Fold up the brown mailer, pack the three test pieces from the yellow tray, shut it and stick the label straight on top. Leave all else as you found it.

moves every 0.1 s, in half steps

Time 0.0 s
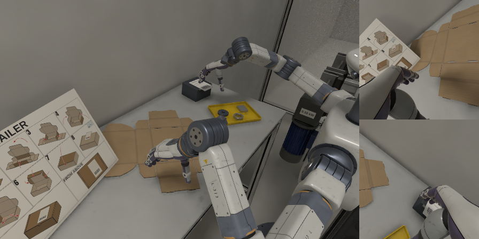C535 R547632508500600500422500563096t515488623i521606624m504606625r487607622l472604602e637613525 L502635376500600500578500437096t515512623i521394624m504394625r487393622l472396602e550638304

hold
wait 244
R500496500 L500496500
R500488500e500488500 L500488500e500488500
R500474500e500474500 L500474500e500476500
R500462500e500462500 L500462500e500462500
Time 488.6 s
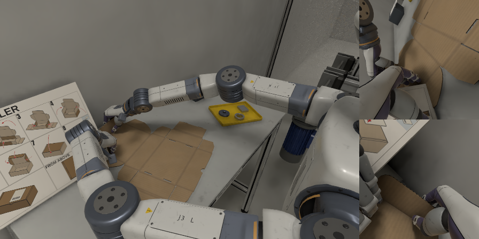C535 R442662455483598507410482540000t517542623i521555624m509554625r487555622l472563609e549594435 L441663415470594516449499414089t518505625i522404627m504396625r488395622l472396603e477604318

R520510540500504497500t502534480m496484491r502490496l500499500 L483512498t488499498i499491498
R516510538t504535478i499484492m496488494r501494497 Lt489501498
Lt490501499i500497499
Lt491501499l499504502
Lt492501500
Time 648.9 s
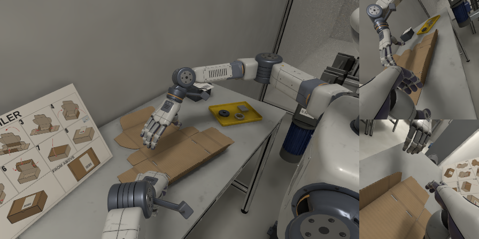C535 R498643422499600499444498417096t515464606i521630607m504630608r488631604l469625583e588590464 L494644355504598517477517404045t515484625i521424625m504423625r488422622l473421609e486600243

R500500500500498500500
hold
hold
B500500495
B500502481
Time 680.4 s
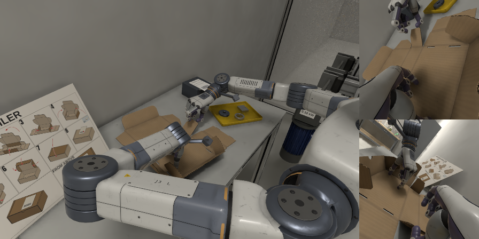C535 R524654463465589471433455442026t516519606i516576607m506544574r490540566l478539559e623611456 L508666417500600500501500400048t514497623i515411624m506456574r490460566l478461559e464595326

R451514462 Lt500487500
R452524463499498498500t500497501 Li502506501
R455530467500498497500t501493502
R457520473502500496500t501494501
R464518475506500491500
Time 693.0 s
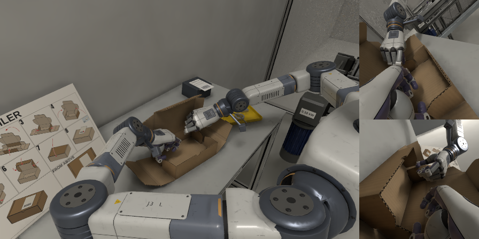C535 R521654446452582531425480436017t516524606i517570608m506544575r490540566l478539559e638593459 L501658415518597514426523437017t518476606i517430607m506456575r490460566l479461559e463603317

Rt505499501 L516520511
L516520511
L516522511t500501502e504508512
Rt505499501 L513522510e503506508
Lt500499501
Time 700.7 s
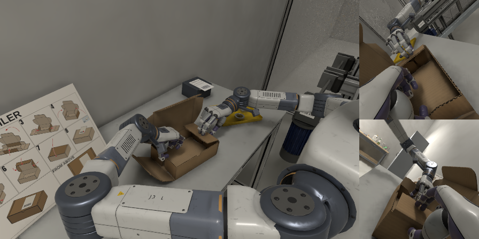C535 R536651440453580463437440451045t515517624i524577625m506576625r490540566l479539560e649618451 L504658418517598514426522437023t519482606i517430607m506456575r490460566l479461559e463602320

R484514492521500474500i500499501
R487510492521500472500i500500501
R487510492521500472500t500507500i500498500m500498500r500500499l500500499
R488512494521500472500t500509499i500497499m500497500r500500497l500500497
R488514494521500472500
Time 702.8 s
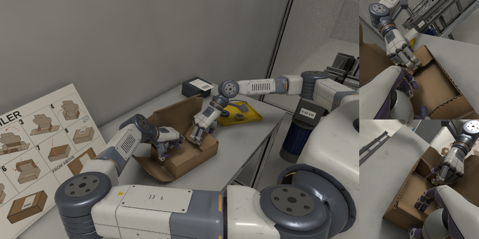C535 R534658439496600496421494438035t515521624i523571624m506572624r490542560l479541555e634601459 L504658418517598514426522437023t519482606i517430607m506456575r490460566l479461559e463602320

R500502503498500501500t502520496i500493499m500492499 Lt502502500
R500502503t502520495i500493499m499492499
R500502503498500501500t502521495i500493499m499492499
R498502501t502522494i499493499m499492498l500500499
R498502501498500501500t502522493i499493498m500492497
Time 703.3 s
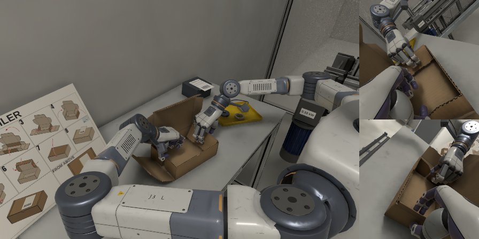C535 R536658440495600495421493438019t516530623i523563624m506564624r490542560l479541554e635602458 L504658418517598514426522437023t519482606i517430607m506456575r490460566l479461559e463602320

R498502501t502523492i499492498m500491497r499500499
R498500504498500501500i499491498m500490497
R499500506497500502500t502522492i499490497m500489496
R501500504t502523491i499488496m500488495l500500499
Rt502525491i499487496m499486495r500501499
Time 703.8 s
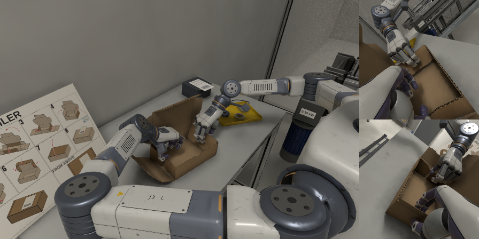C535 R536658440493600494422491438014t516534623i523562624m506563624r490541559l478541554e637603458 L504658418517598514426522437023t520482606i517430607m506456575r490460566l479461559e463602320

Rt502525490i498486495m499485494
Rt502526489i498485495m499484493
R498502504502500499500
R498506504508500491500t502528488i498484494m499483492r500500499l500501499
R498512504514500482500
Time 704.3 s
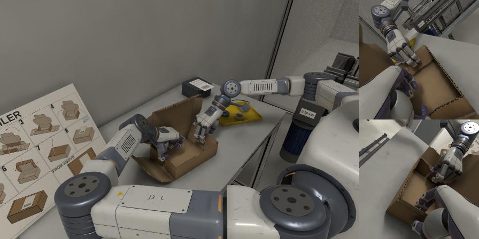C535 R536659441495600496422493438012t516535623i524562625m506563625r490542558l478541553e636602458 L504658418517598514426522437023t520482606i517430607m506456575r490460566l479461559e463602320

R498512504512500483500t502529487i497483494m499482492r500500499
R499512506507500490500
Rt503530485i498483493m500482491
Rt503531485i498483493r500501499
Rt503532484m500481490
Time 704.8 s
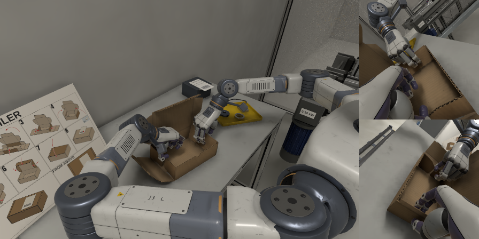C535 R536659441502600501422502438010t516536623i524561625m506562624r490543557l478541552e633600459 L504658418517598514426522437023t519482606i517430607m506456575r490460566l479461559e463602320

R501510504
Rt502533483i497482492r500500499l500500499
hold
R502514503500500497500
R504518505502500496500
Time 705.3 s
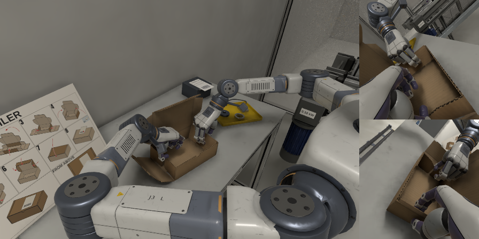C535 R536659441502600502421503438010t516536623i524560624m509562624r490543556l478542551e633600459 L504658418517598514426522437023t519482606i517430607m506456575r490460566l479461559e463602320

R504522505502500493500
R504524505
hold
hold
R504522505500500497500
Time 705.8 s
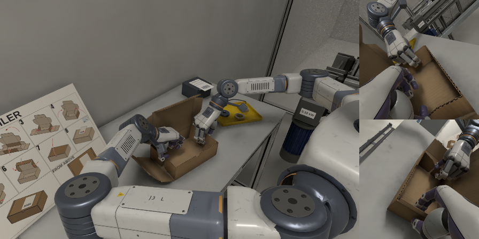C535 R536659441503600503421504439009t516537622i524560624m509561624r490543556l478542551e632600459 L504658418517598514425522437023t519482606i517430607m506456575r490460566l479461559e463602320

hold
hold
Rt502531484m496481490
hold
hold
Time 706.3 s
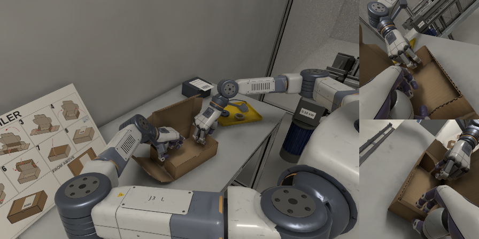C535 R537659441503600503421504438008t515537622i524560624m501561624r490543556l478542551e632600459 L504658418517598514425522437023t519482606i517430607m506456575r490460566l479461559e463602320

R500522507t505533482i497484493m503483491
hold
hold
hold
hold
hold
Rt503532483m502482491
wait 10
Rt502531483
hold
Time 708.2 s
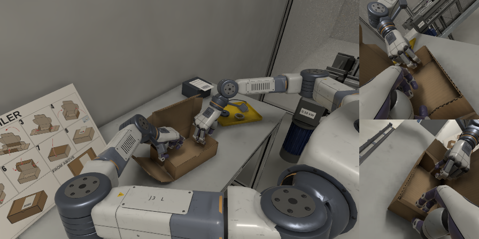C535 R537659441503600503421504438008t516538622i524560624m503562624r490543556l478542551e632600459 L504658418517598514425522437023t519482606i517430607m506456575r490460566l479461559e463602320

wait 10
Rt501531484i497483493m502481491
hold
Lt502501500
Lt502502500
hold
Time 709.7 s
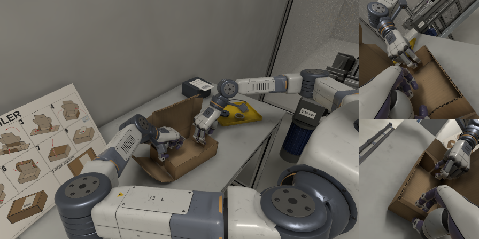C535 R537659441503600503421504439008t516538622i524560624m504562624r490543556l478542551e632600459 L504658418517598514425522437023t519481606i517430607m506456575r490460566l479461559e463602320

Lt502502500
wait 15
Rt500530484i496482493
R503518508
R506514508
R504514509
R504514509
hold
hold
hold
hold
hold
hold
Rt500529485i497481491m502480489 Lt502501500
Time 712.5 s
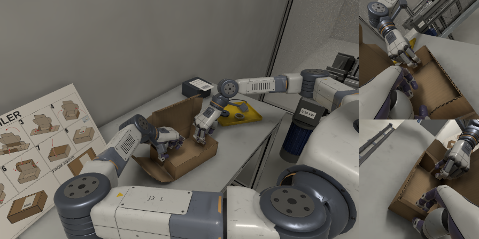C535 R537659441503600503421504438008t515539621i523561625m504562624r490543556l478542551e633600459 L504658418517598514426522437023t519481606i517430607m506456575r490460566l479461559e463602320

hold
Rm499481490
Rm494484492
Lt502502500
Ri497481492m497482491
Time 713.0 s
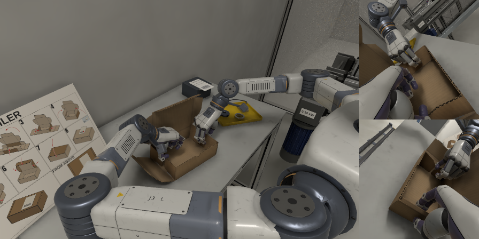C535 R537659441504600503421504439007t513540621i522561624m506562624r490543556l478542551e633600459 L504658418517598514426522437022t519481606i517430607m506456575r490460566l479461559e463602320

hold
Rt503528486i498481492m499481491
hold
hold
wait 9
R500516507t504528486m497480490 L503496500
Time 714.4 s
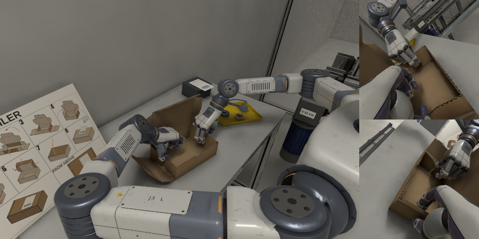C535 R537659441504600503421504439007t514540621i522561624m508562624r490543556l478542551e633600459 L504658418517598514426522437022t519481606i517430607m506456575r490460566l479461559e463602320

R499518506 L506472501502500499500
Re496496501 L507448502
R501516502t503529485i498483493 L505442504t497496501
L502462503502500499500t497494500
Lt497495500
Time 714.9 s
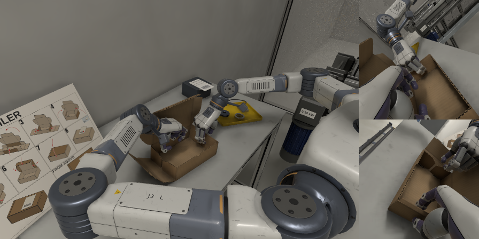C535 R537659442504600503421505439007t515539622i523560624m510561624r490543556l478542551e633599459 L506648418518597515425523437019t518478606i517430607m506456575r490460566l479461559e462598319

Rt504529485i498484493m495480489 Lt498497500
hold
hold
Ri497485494m502483491
L500502503
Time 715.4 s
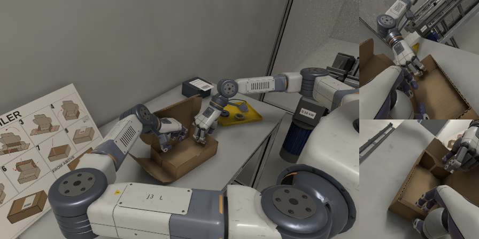C535 R537659442504600503421505438006t515539622i524559624m504561624r490543556l478542551e632599459 L506648418518597515426523437017t517476607i517430607m506456575r490460566l479461559e462598319

L501500502
hold
Rm499482491
L498502501
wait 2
L522496503503476500500e494474485
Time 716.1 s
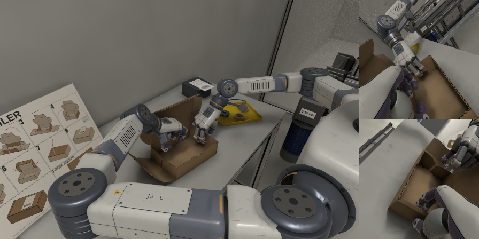C535 R537659442504600503421505438006t515539622i524560624m505561624r490543556l478542551e632599459 L506647418518597515426523437017t517476607i517430607m506456575r490460566l479461559e462597319

L545490506506452498500e490440480
L551484504508450497500e493424490
L540486503508462497500e499428506
L530492503506472498500e503450510
L530494503505474496500e501486504
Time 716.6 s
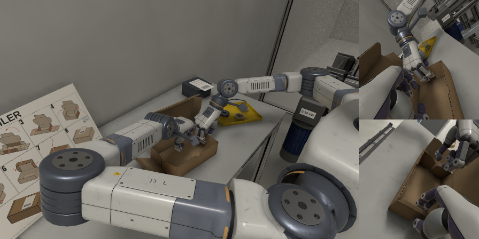C535 R537659442504600503421505438006t515539622i524559624m505561624r490543556l478542551e632598459 L516644419512596525451528418017t517476607i517430607m506456575r490460566l479461559e461582317

Re500506500 L532496503503472498500e499538498
L539492505506464498500e502590496
L540488507509456498500e511616504
L546486508509448498500e522616526
L556482511510440497500e534596562
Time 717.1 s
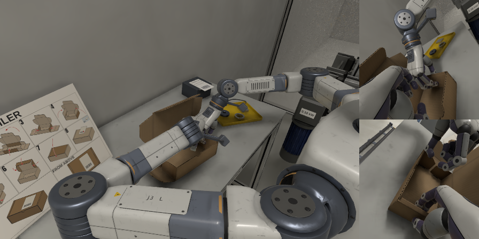C535 R537659442504600503421505439006t515539622i524559624m505561624r490543556l478542551e632598459 L526642419504594532479533408017t517476607i517430607m506456575r490460566l479461559e463602319

L564482512512434496500
L567480512513432498500
L556484508509444498500
L534490505504468499500
hold
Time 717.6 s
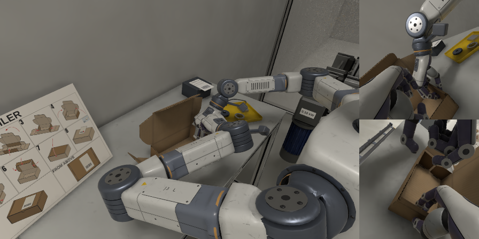C535 R537659442504600503421505438006t515539621i524560624m505561624r490543556l478542551e632598459 L539637421490591539524540412017t517476607i517430607m506456575r490460566l479461559e476617341

hold
hold
hold
Lt510495502i500494503m500500504r500500501
Lt534478501i500470509m499492528r500501513l500501503
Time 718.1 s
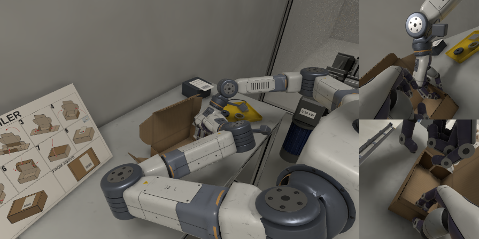C535 R537659442504600503421505438006t515539622i524559624m505561624r490543556l478542551e632598459 L539637421490591539524540412017t519475607i517429608m506456576r490460566l479461559e476617342

Lt547459491i501443501m497451550r496477546l497495527
Lt539445476i506440488m498407533r492427548l489463544
Lt511443466i508464486m499406501r492397514l476429528
Lt491458474i508485490m500442480r497424490l483424498
Lt492478482i505495495l494456486
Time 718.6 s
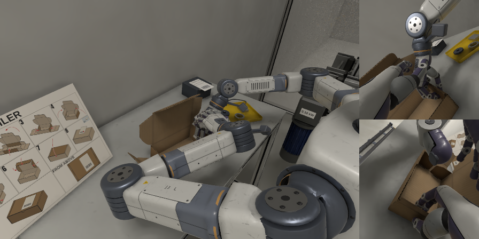C535 R537659442504600503421505438006t515539622i524559624m505561624r490543556l478542551e632598459 L539637421490591539524540412030t566404578i524362602m504356611r482366607l458395600e476617342

Lt496496498i500504505m500502501r501496497l501488491
Lt498514510i492534523m499537518r501520512
Lt488528516i491567528m500585505r503566513l506534513
Lt476540510i494577516m502592468r506592480l515570499
Lt466544496i499558502m503561450r506571453l517571471
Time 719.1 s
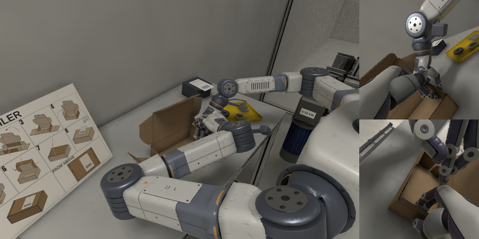C535 R537659442504600503421505438006t515539622i524559624m505561624r490543556l478542551e632598459 L539637421490591539524540412000t548423588i516423629m504437613r486429615l471419603e476617342

Lt475529494r504531451l507542460
Lt485517494i500505499l505511473
Lt495504498i500502500m500500496l503501492
L499504506t498502499m500500498l501500495
L505516524t498502499i500503499
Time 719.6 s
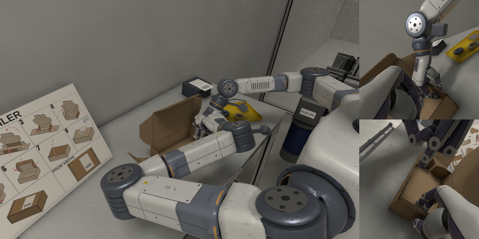C535 R537659442504600503421505438006t515539622i524559624m505561624r490543556l478542551e632598459 L539637421490591539524540412000t523454581i517450625m506456575r490460566l477462563e476617342

L514532545i500502499e522508526
L518540557e527512532
L518540554e527514530
L511536534
L504530515i500498501
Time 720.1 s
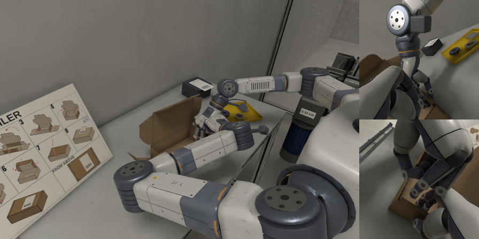C535 R537660442504600503421505439006t515539621i524559624m505561624r490543556l478542551e632598459 L543645432489592539524540412000t521456580i518454624m506457574r490460566l478462560e482620348

L498528504
R500516500 L497530502
L497520502
L497512502
hold
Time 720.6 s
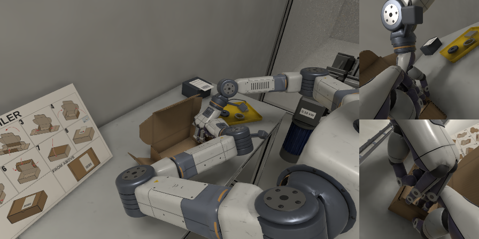C535 R537660442504600503421505439006t515539621i524559624m505560624r490543556l478542551e632598459 L543649432489591540524541412000t521456580i517452625m506457574r490460566l478462560e483623347

hold
R498502504 Lr499499500
Li499500500
hold
hold
R500502503500500500500
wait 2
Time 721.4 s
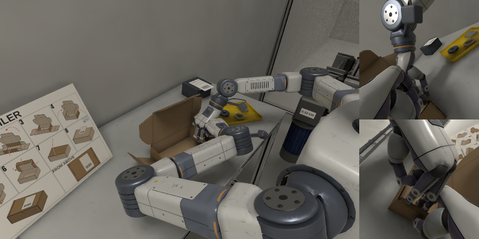C535 R537659442505600503421505438006t516540621i524560624m505561624r490543556l478542551e632598459 L543649432490591540524541412000t521456580i517452625m506457574r490460566l478462560e483623347

Lr501500501
Rt505527486i497484493
Rt504522490i498488495m500485493
Rt503515494i498491497m500489495
Rt502511496i499493497m501491496 L497514502i500501500
Rt501509498i499494498m501492497 L497520502
Rt501507498i499495498m501493497 L497526502
Rt501506498i499496498 L497530502
Rt501508498i499494499m500491497 L494536502r499500500
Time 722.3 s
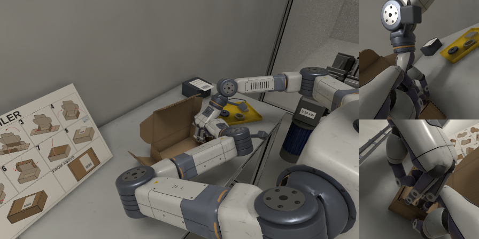C535 R537659442505600503421505439007t516538622i524560624m506561624r490543556l478542551e632598459 L544649432490591541524542413000t521456580i517451625m506457574r490460566l478462560e483623347

Rt501509498i499494499 L494542502
Rt502511497i499495499m500492497 L494542502
Rt502509497m500493497 L494542505
Rt502506498i499498499m500495498 Li500503499
Rt501503499i500499500m500497499
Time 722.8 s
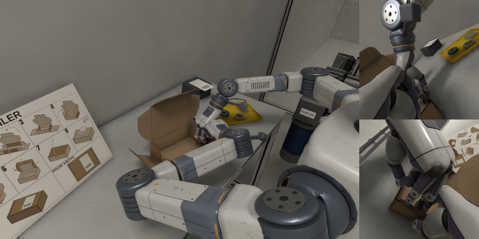C535 R537659442505600503421506439006t515538623i524558624m506559624r490543556l478542551e632598459 L544650432490590542524543413000t521456580i517451625m506457574r490460566l478462560e483624346

Rt501502500i500500501m500498500 Li500503499
Rt501501500i500501500m500499500r500500501l501500501 Li500504499r501500500
Rt501500500i500501500r500499502l501499502 L492538503
Rt501503499i500500499r500499503l501499503
Rt502514495i499494498m500494497r500499503
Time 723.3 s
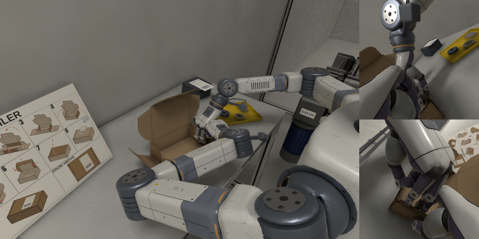C535 R537659442505600503421505439009t515536624i524559625m506559625r490542558l478541553e632598459 L544650432490590542524543413000t521456580i517451625m506457574r490460566l478462560e483624346

Rt504527488i498488496m500488494r500500501 Li501505498
Rt506537479i497483493m499483490r500500499l500500499
Rm499483491r500501498l500501498 L492536503
R497510502t506535480r500501497 L493514500i501506498
R498520501t507533482m501484492l500501498 L492488496490500500500r499500500e493480508
